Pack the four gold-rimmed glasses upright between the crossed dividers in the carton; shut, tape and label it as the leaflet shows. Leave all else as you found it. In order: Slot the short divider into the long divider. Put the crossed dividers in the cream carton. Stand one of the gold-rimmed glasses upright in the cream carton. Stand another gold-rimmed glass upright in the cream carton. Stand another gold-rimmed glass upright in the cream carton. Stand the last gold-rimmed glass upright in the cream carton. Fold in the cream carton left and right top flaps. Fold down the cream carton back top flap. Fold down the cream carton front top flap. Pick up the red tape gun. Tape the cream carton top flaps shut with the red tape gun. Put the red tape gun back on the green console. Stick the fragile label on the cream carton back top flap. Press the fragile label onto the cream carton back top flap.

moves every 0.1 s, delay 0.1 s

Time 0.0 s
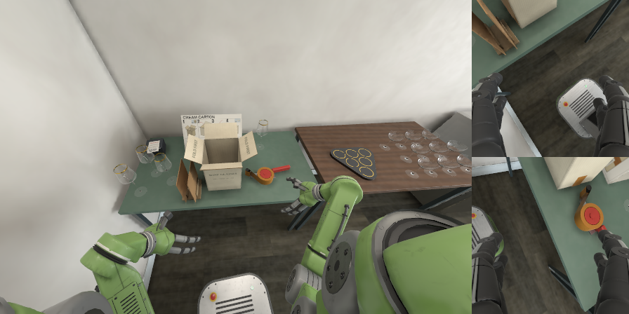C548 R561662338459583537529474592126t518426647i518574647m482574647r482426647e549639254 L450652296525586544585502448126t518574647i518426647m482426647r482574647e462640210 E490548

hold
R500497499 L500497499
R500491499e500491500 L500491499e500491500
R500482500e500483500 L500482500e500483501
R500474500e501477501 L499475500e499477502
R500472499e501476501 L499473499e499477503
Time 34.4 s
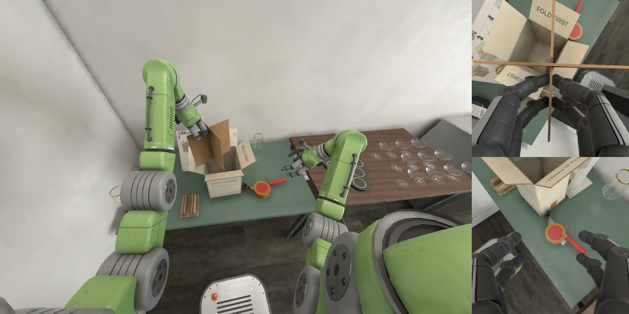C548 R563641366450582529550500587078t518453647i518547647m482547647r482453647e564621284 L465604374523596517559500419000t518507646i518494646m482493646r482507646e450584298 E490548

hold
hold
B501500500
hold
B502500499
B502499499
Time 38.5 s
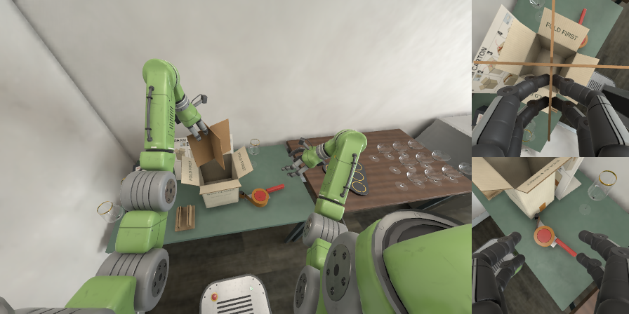C548 R563641366450582529550500587078t518453647i518547647m482547647r482453647e564621284 L465604374523596517559500419000t518507646i518494646m482493647r482507646e450584297 E490548

hold
hold
B501500500
B503500499
B504499499
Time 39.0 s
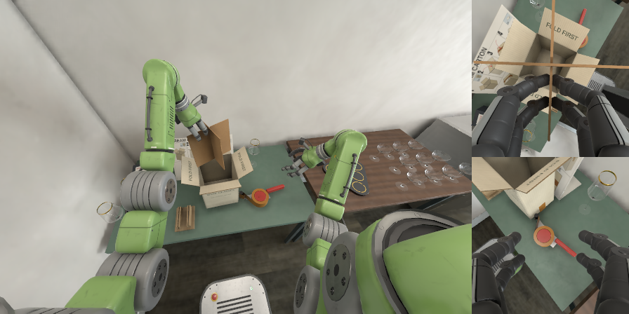C548 R563641366450582529550500587078t518453647i518547647m482547647r482453647e564621284 L465604374523596517559500419000t518507646i518494646m482493647r482507646e450584298 E490548

B504499498
B505499498
B505500498
B505500499
B504500499
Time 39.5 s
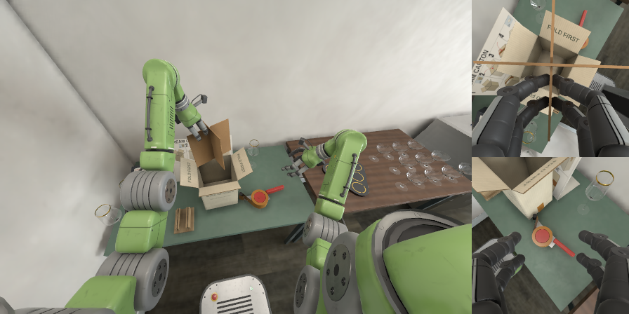C548 R563641366450582529550500587078t518453647i518547647m482547647r482453647e563621284 L465604374523596517559500419000t518507646i518494646m482493647r482507646e450584298 E490548

B504500499
B503500499
hold
hold
hold
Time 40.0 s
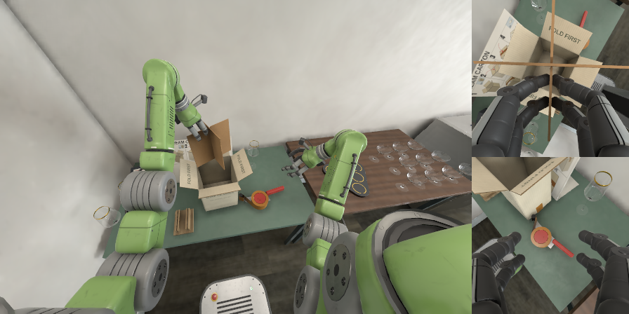C548 R563641366450582529550500587078t518453647i518547647m482547647r482453647e564621284 L465604374524596517559500419000t518507646i518494646m482493647r482507646e450584297 E490548

L500507497
L500518497e500513498
L500534498e501521493
Re500500502 L501543499e501526492
L501540498
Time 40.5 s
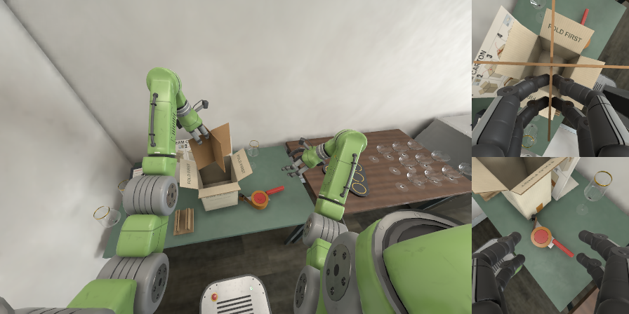C548 R563641366450582529550500587078t518453647i518547647m482547647r482453647e564621284 L465613374523596517559500419000t518507646i518494646m482493647r482507646e450592295 E490548

L501527498
L500512498
hold
hold
hold
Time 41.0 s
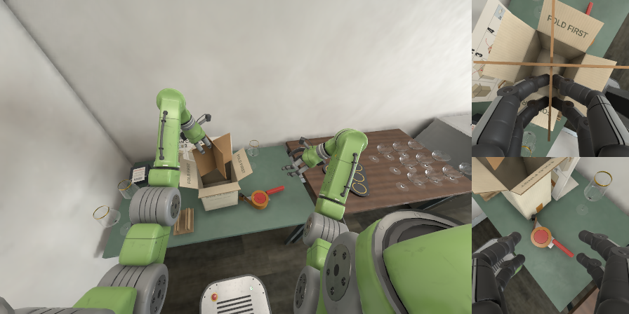C548 R563640366450582529550500587078t518453647i518547647m482547647r482453647e564621284 L466623374523596517559500419000t518507646i518494646m482493647r482507646e450597294 E490548

Lm500515493r500486494
hold
hold
hold
hold
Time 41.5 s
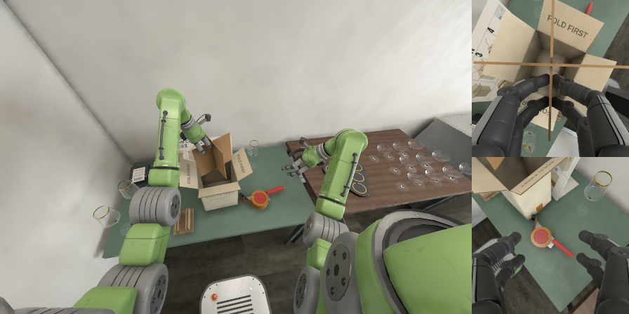C548 R563640366450582529550500587078t518453647i518547647m482547647r482453647e564621284 L466623374523596517559500419000t518507646i518494646m482494647r482507646e450597294 E490548

L497506499500501500500
L495514500499502501500
L495524500
L497530500500501500500
L498538500500504500500
L498541501500507500500
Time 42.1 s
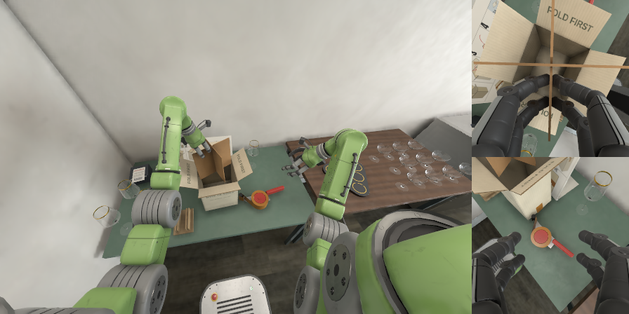C548 R563640366450582529550500587078t518453647i518547647m482547647r482453647e564621284 L465632374523596515557499418000t518507646i518494646m482494647r482507646e450601293 E490548

L497547502500511500500
L497551504501515500500
L496553505501518500500
L496553505501518500500
L497552504501515500500
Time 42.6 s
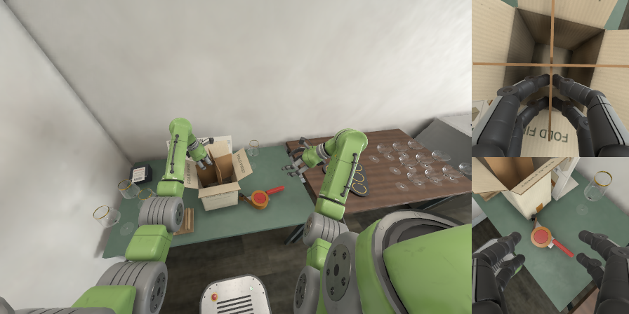C548 R563640366450582529550500587078t518453647i518547647m482547647r482453647e564621284 L464657376526596509538499407000t518507646i518494646m482494647r482507646e449611295 E490548

L498550502501511500500
L498549500501506500500
L499547499
L499541499
L499531498501500500500
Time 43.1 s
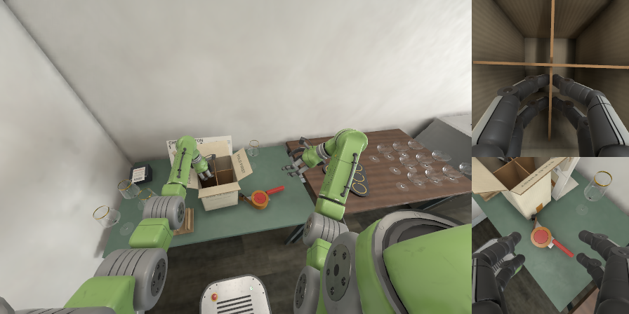C548 R563640366450582529550500587078t518453647i518547647m482547647r482453647e564621284 L463683378527596505522499402000t518507646i518494646m482494647r482507646e448616297 E490548

L499520495
L498512491
L497504487
L496500483
L496500480
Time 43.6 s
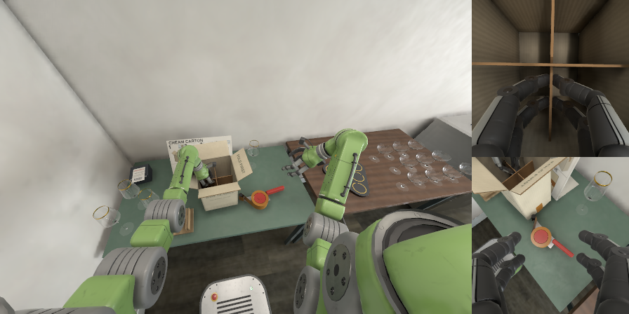C548 R563640366450582529550500587078t518453647i518547647m482547647r482453647e564621284 L462693375527596506522500402000t518507646i518494646m482494647r482507646e448620295 E490548

L496500481
L497500484
L498501489
L501500495
L502500500
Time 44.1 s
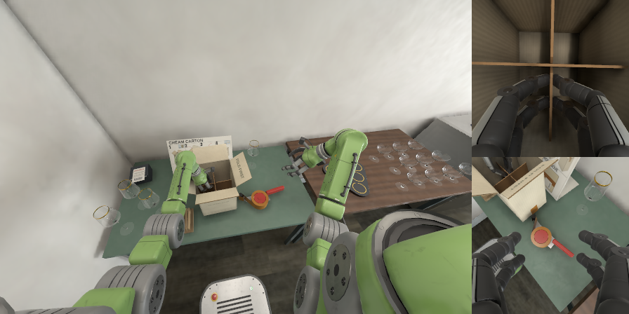C548 R563640366450582529550500587078t518453647i518547647m482547647r482453647e564621284 L461693368527596506522500402000t518507646i518494646m482494647r482507646e448626287 E490548

L502500501
hold
hold
hold
hold
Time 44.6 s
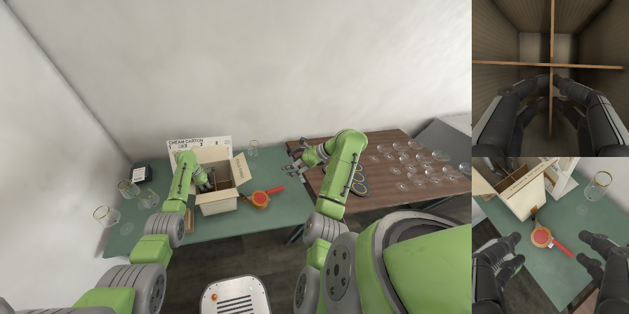C548 R563640366450582529550500587078t518453647i518547647m482547647r482453647e564621284 L462693368527596505522499402000t518507646i518494646m482494647r482507646e448625288 E490548

Lt500492496i500512494m500508497r500492497
Lt500499500i500501500m500501500r500499500
Lt500501500i500499500m500499500r500501500
Lt500501500i500499500m500498500r500502500
Lt500502499i500498499m500498499r500502499
Lt500503500i500498500m500497500r500503500
Lt500509500i500490500m500491500r500508500
Lt500510500i500488500m500489500r500510500
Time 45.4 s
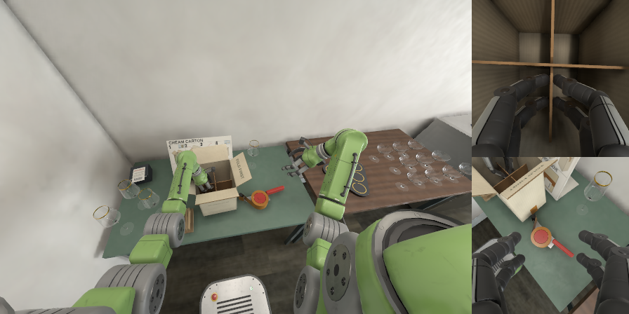C548 R563640366450582529550500587078t518453647i518547647m482547647r482453647e564621284 L462693368527596505522499402008t518513646i518489647m482489647r482512647e448625288 E490548

Li500491500
Li500495500
hold
hold
L499496499
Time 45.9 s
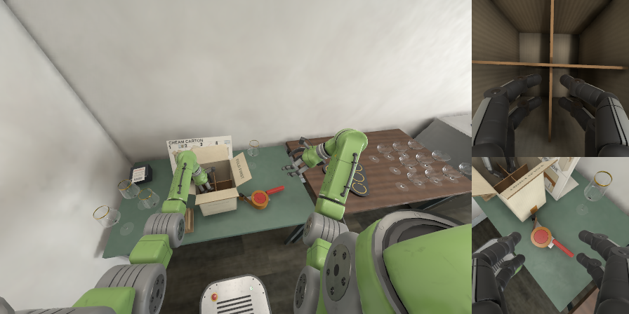C548 R563640366450582529550500587078t518453647i518547647m482547647r482453647e564621284 L462693368527596505522499402024t518520646i518480646m482480647r482520646e448625288 E490548

L499489499
L499476499
Re500499501 L499463498e500496501
L499451498500499500500e500491502
L499441499499497500500e500486506
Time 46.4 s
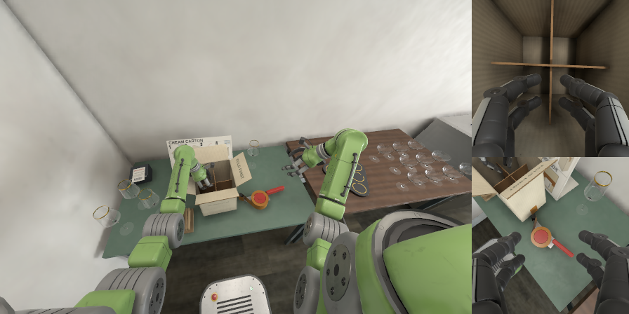C548 R563640366450582529550500587078t518453647i518547647m482547647r482453647e564620284 L462682368527596506522500402024t518520646i518480646m482480647r482520646e448624287 E490548

L493437499498489501500
L483440499497477503500
L469447499497468503500
L457456499497464503500
L448466497498463502500
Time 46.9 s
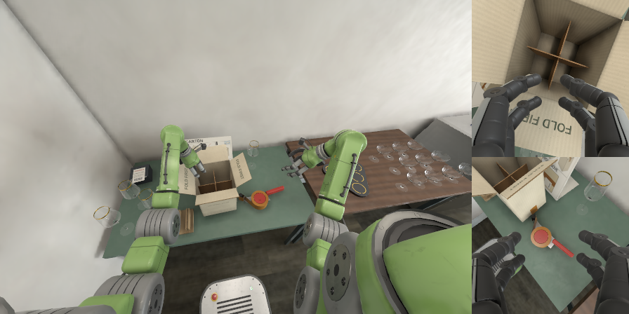C548 R563641366450582529550500587078t518453647i518547647m482547647r482453647e563621284 L453654369521597512554499416024t518520646i518480646m482480647r482520646e446617288 E490548

L442475496499463502500
L438483495500463502500
L436490494501463502500
L436496492502464502500e481502493
Re500500502 L436501491503464502500e481508494
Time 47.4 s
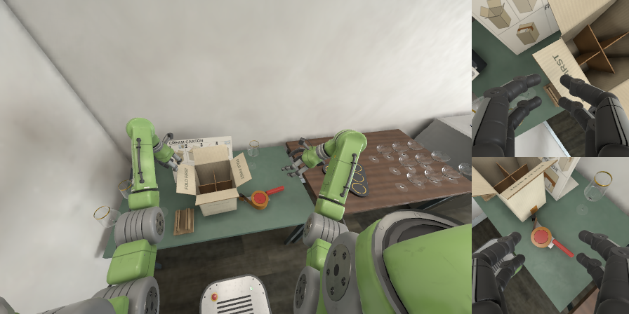C548 R563641366450582529550500587078t518453647i518547647m482547647r482453647e564621284 L423645367507598520594500466024t518520646i518480646m482480647r482520646e438611285 E490548

L436506490504465502500
L436510490506465502500
L437515489507466502500
L439519489508466502500
L440522489509466501500
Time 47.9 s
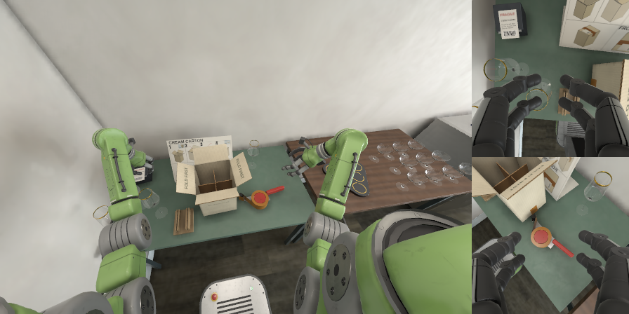C548 R563640366450582529550500587078t518453647i518547647m482547647r482453647e564620284 L390648363490596528596502528025t518520646i518480646m482480647r482520646e428615281 E490548

L441525489511466501500
L444525491512468501500
L449525492512470501500
L459520494511476500500
L473514496508484500500
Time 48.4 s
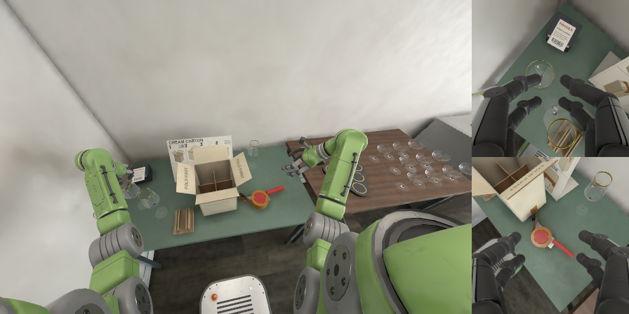C548 R563640366450582529550500587078t518453647i518547647m482547647r482453647e564620284 L361661359472590534566492575025t518520646i518480646m482480647r482520646e422620276 E490548

L486508498505491500500
L495503500
L500500500501499501500
L501499499
hold
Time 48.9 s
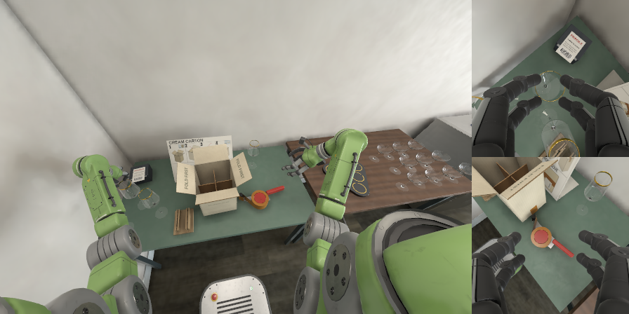C548 R563640366450582529550500587078t518453647i518547647m482547647r482453647e564620284 L355664358468588536557487581025t518520646i518480646m482480647r482520646e420622274 E490548

hold
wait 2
L501499500
L502499500
hold
hold
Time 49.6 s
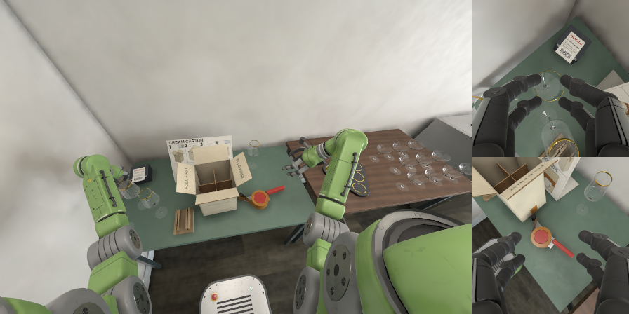C548 R563640366450582529550500587078t518453647i518547647m482547647r482453647e564620284 L356664358468588536557487581025t518520646i518480646m482480647r482520646e420622274 E490548

hold
Lt500506500i500494500m500494500r500506500
Lt500512500i500488500m500488500r500512500
Lt500516500i500484500m500483500r500517500
Lt500518500i500482500m500482500r500518500
Lt500516500i500483500m500483500r500517500
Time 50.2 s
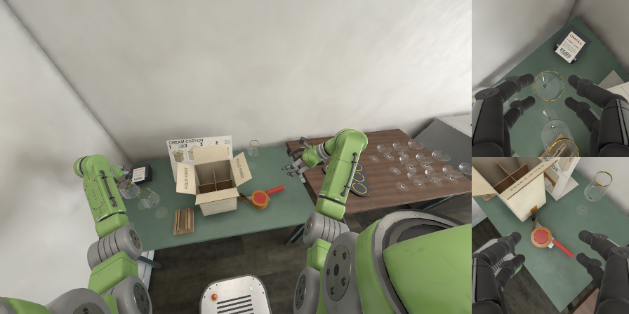C548 R563640366450582529550500587078t518453647i518547647m482547647r482453647e564620284 L356664358468588536557487581050t518534646i518467647m482467647r482533647e420622274 E490548

hold
hold
hold
L500503499
L500508500
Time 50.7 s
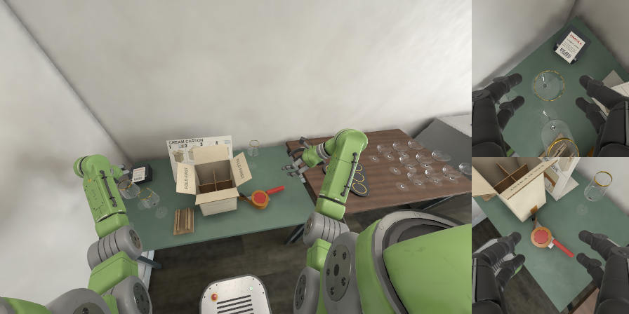C548 R563640366450582529550500587078t518453647i518547647m482547647r482453647e564620284 L356664358468588536557487581077t518547646i518453647m482453647r482547647e420622274 E490548

L500518502
L500527503
L500532503
L499529503
L498524502
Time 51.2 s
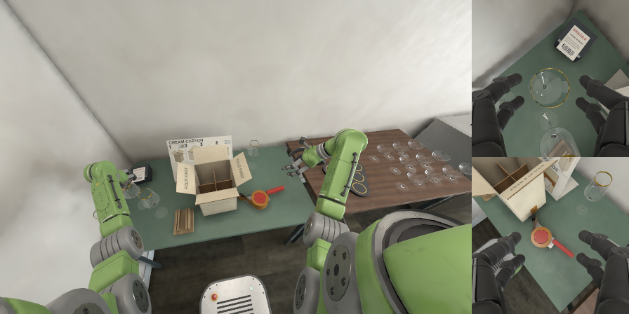C548 R563640366450582529550500587078t518453647i518547647m482547647r482453647e564620284 L355677360468588536557488581078t518547646i518453647m482453647r482547647e420624275 E490548

L498518500
L499512499
hold
hold
hold
hold
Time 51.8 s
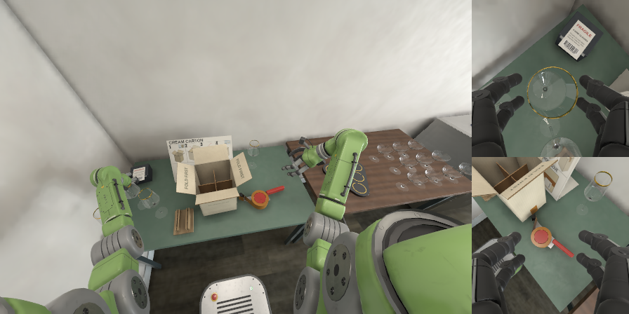C548 R563640366450582529550500587078t518453647i518547647m482547647r482453647e564620284 L355683361468588536557487581078t518547646i518453647m482453647r482547647e420625275 E490548

Lt500496500i500503500m500503500r500497500
Lt500491500i500508500m500508500r500492500
Lt500487500i500512500m500512500r500488500
Lt500488500i500512500m500512500r500488500
Lt500489500i500512500m500512500r500488500
Lt500498500i500502500m500505500r500497500
Lt500494499i500508499m500513498r500492499
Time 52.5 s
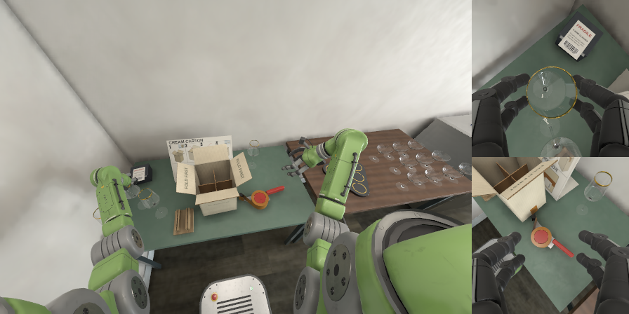C548 R563640366450582529550500587078t518453647i518547647m482547647r482453647e564620284 L355683361468588536557488581055t519536647i518465647m482461647r482536647e420625275 E490548

Lt500490498i500514497m500519496r500485497
L500499499i500515497m500519496
L500493499t500489498i500513497
L500484499
L501472500500501500500
L503462499500504500500
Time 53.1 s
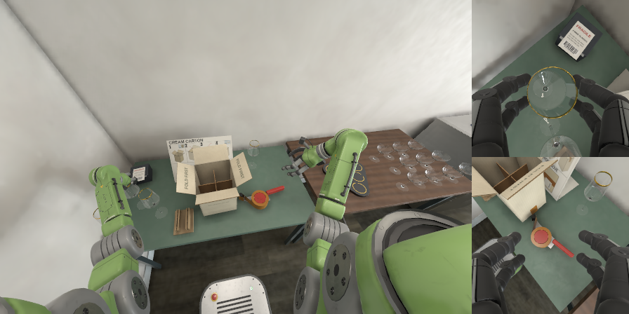C548 R563640366450582529550500587078t518453647i518547647m482547647r482453647e564620284 L355680361468588536557488581053t519535647i518466647m482463647r482536647e420625275 E490548

L507451500500506500500
L512443501500508500500
L518439504500509500500
L524440505500510500500
L529442506500509500500
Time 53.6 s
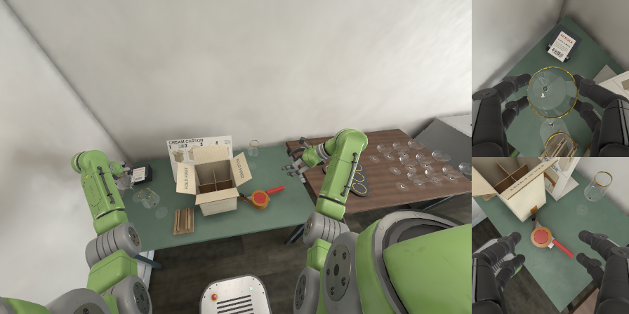C548 R563640366450582529550500587078t518453647i518547647m482547647r482453647e564620284 L359656362472588539565488575053t519535647i518466646m482463647r482536647e420619276 E490548

L532444506499509500500
L536446507499508500500
L539447508500508500500
L542451508500508499500
L545453508500508499500
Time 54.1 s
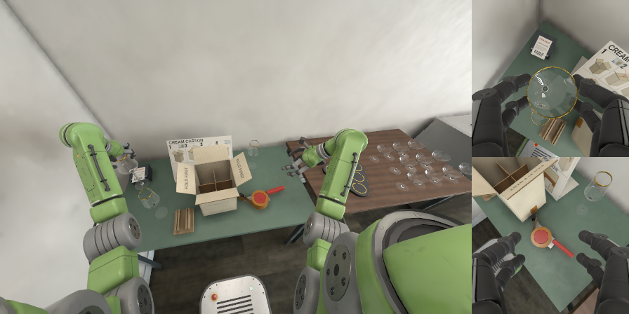C548 R563640366450582529550500587078t518453647i518547647m482547647r482453647e564620284 L376629366477587543576489564053t519535647i518466646m482463647r482536647e424609279 E490548

L547455509500508499500
L549458509500508500500
L552461509500508500500
L554465509499509499500
L556469509499509499500
